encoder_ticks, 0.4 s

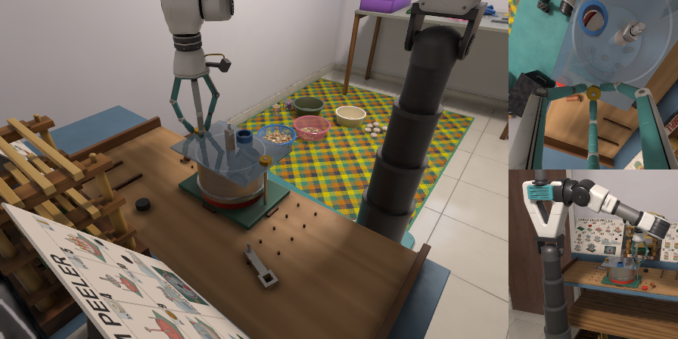R joints 13 65 -32 119 60 -87 43, 423 -400 162, 0 0 -100, 100 -6 0, 28, tips 0 -20 200, 18 10 200, -18 10 200. Torso joints 539. Base. Camera 866 172 567, -60 -53 -60, -65 76 -2
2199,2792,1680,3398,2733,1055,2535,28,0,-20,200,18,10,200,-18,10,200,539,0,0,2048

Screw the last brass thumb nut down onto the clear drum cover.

2204,2796,1673,3398,2738,1059,2468,7,0,-5,194,-1,-2,193,1,0,192,539,0,0,2048
